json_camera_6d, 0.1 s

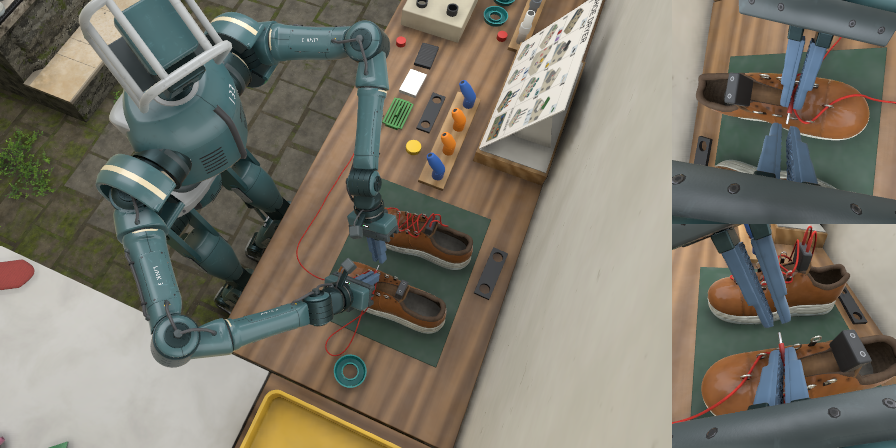R 88 129 1351, 61 -24 76, 79 26 -55, 5. L 104 78 1349, 20 81 54, -77 -21 60, 8. Base. Camera 1392, -2 -43 -90
{"right": {"position": [0.088, 0.129, 1.351], "rotation": [0.064, -0.935, -0.350, 0.792, 0.261, -0.552], "gripper": 0.005}, "left": {"position": [0.104, 0.078, 1.349], "rotation": [-0.606, 0.539, -0.584, -0.769, -0.213, 0.602], "gripper": 0.008}, "base": [0.000, 0.000, 0.000]}

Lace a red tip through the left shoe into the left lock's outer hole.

{"right": {"position": [0.090, 0.131, 1.346], "rotation": [0.118, -0.974, -0.196, 0.805, 0.209, -0.555], "gripper": 0.000}, "left": {"position": [0.106, 0.079, 1.354], "rotation": [-0.619, 0.435, -0.654, -0.754, -0.095, 0.650], "gripper": 0.009}, "base": [0.000, 0.000, 0.000]}
